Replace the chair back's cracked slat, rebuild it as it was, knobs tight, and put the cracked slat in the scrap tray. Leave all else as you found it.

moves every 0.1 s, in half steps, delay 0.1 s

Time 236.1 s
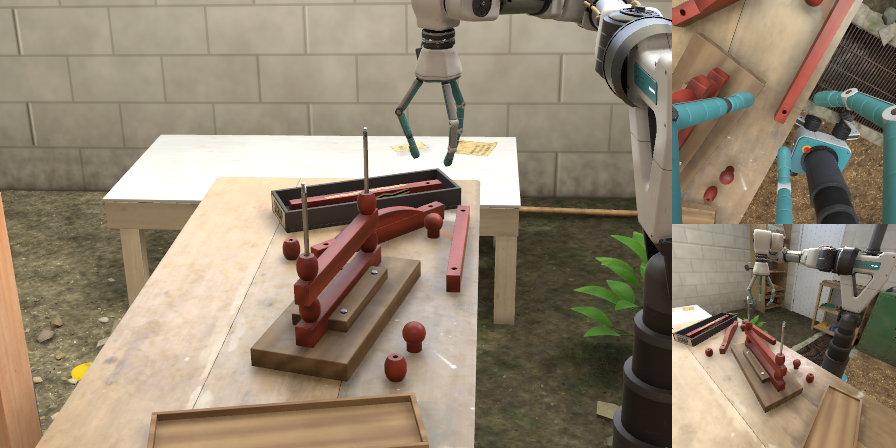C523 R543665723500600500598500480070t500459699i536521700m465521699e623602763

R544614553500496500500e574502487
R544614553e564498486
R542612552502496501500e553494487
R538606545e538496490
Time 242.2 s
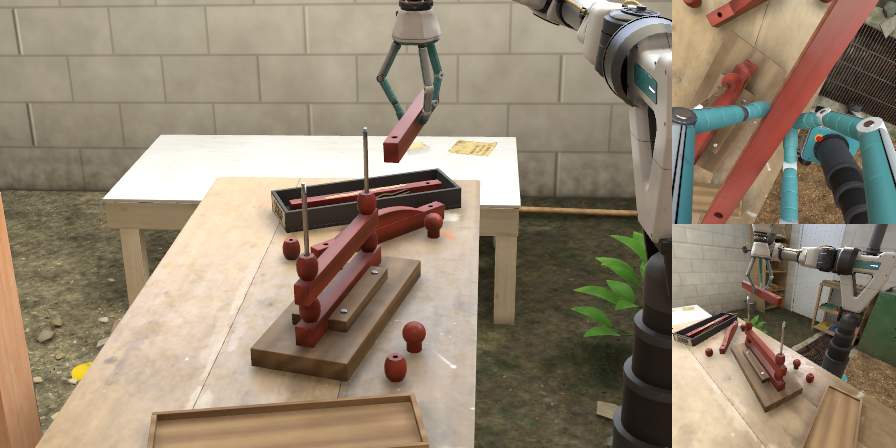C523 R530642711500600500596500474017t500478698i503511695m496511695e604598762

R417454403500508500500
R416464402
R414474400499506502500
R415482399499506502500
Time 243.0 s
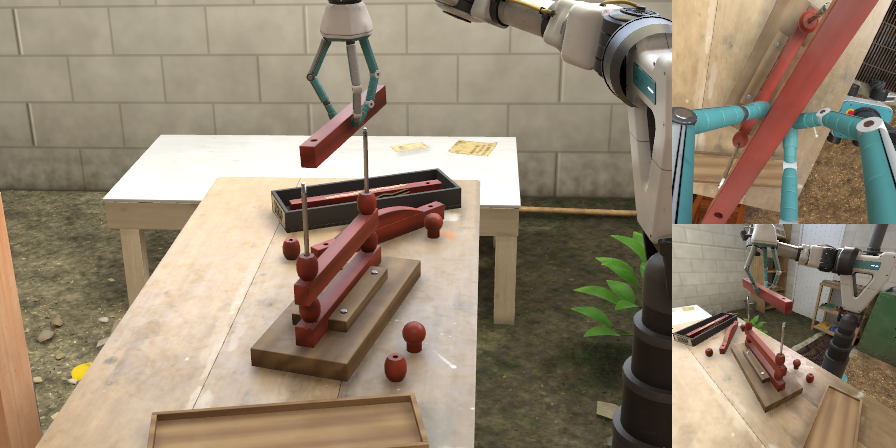C523 R500633678501600500594499466017t500478698i503510695m496510695e558592744

R486514480499502502500
R497504495499502502500
R503500497
hold
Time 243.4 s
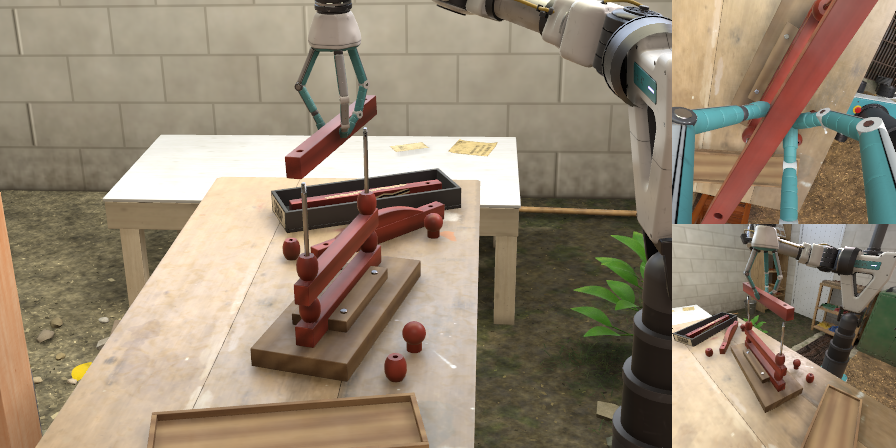C523 R496636674500600500594500465017t500478698i503510695m496510695e555587740

hold
hold
hold
hold
R504496498
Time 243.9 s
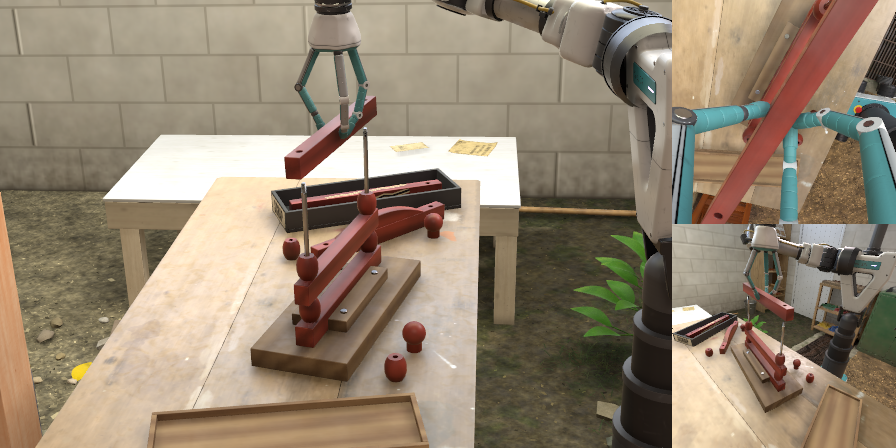C523 R496636674500600500594500465017t500478698i503510695m496510695e555587740

hold
Ri474467480m526470481
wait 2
R504508495500498500500
R504518495
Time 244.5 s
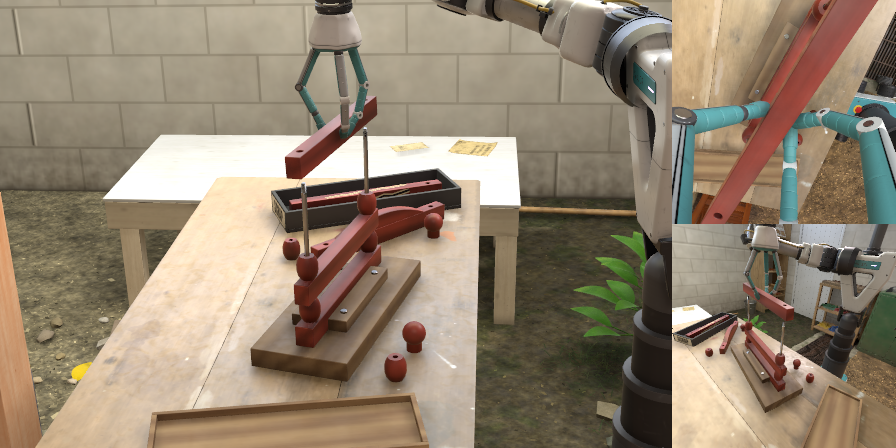C523 R497636674500600500594500465016t500478698i503510695m496510695e555588740

R505524497
R503522500
R503518500
R503516497
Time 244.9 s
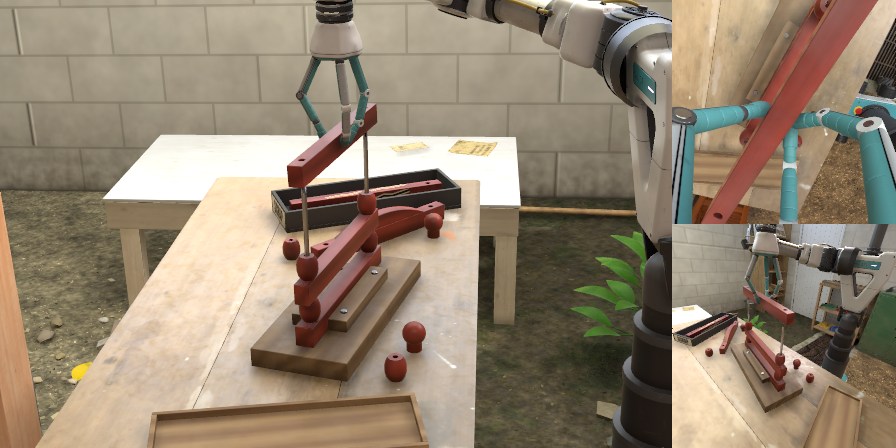C523 R497640674500600500594500466016t500478698i503510695m496510695e555589741

R501510496i475467481m525469482
hold
R503498497
hold
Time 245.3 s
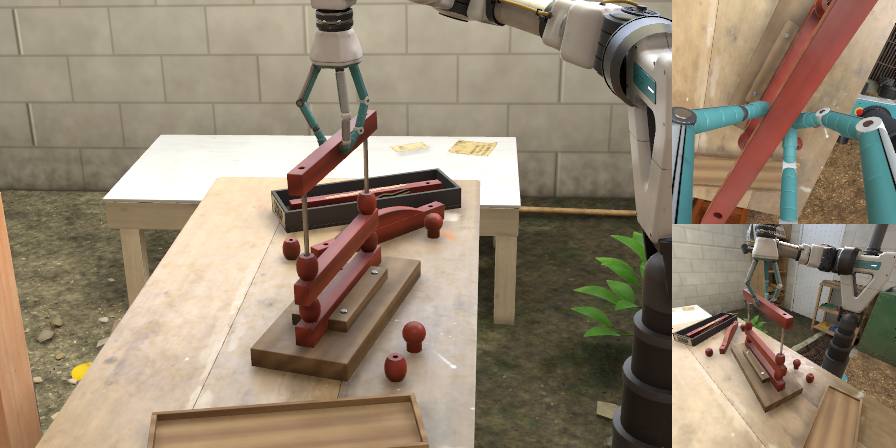C523 R497643674500600500594500466016t500478698i503510695m496510695e556591741

hold
R503500497
R503506497
R504510498
R504510498
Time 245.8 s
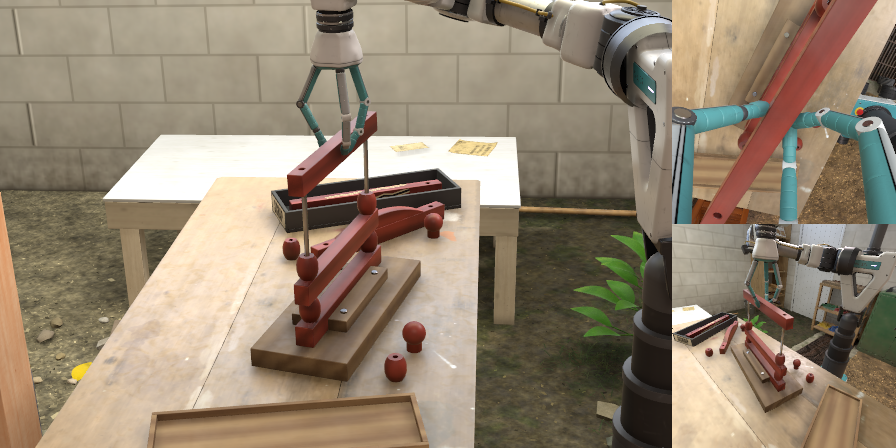C523 R497643674500600500594500466016t500477698i503510695m496510695e556591741

R504506498i476467481m524470482
hold
R501498498
hold
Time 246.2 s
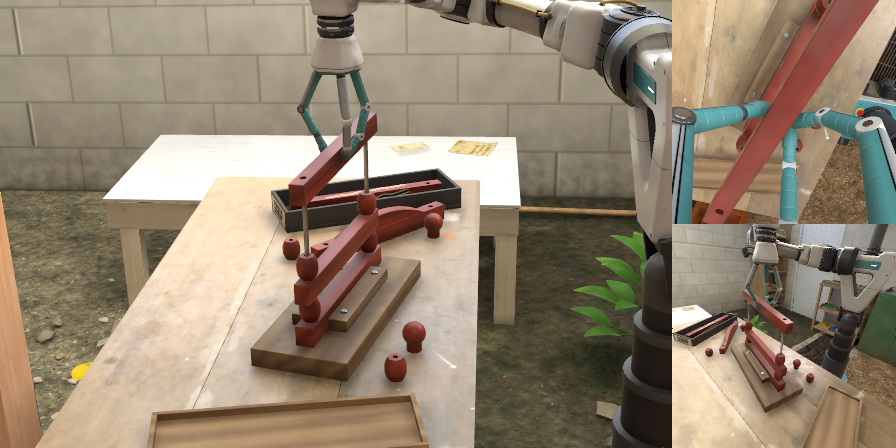C523 R497645674500600500594500466016t500477698i503510695m496510695e556592742

hold
R503496497
hold
R503492497i477466481
R503488497499500502500
R501484498497500503500
R501486498496498502500
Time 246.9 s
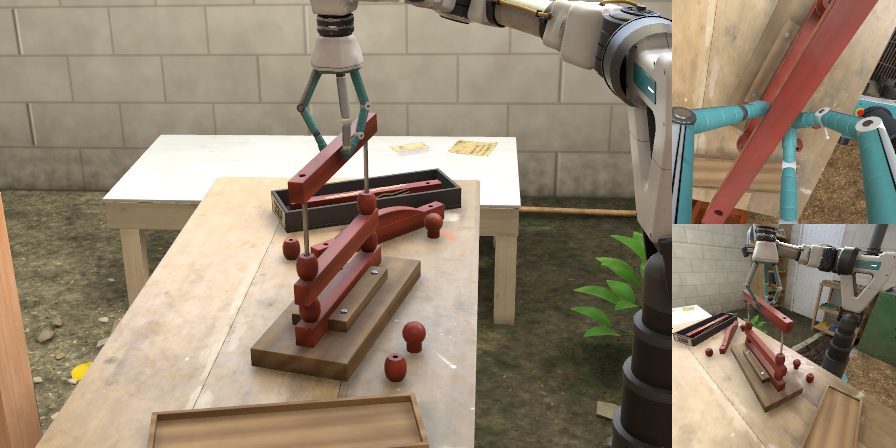C523 R497644674500600499594500466016t500477699i503510695m496509695e556592742

hold
R501498498m523470483
R503506497
R503508497
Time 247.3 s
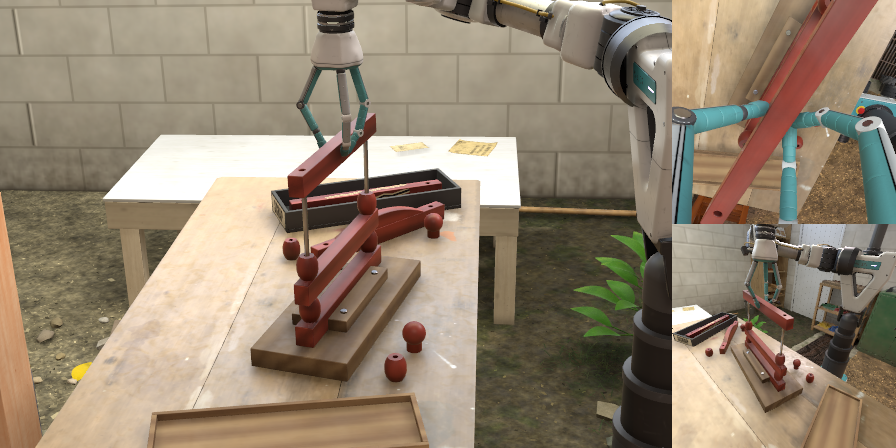C523 R497644674499600498594500467016t500477699i503509695m496509695e557592742

R503506497i478466482
hold
hold
hold
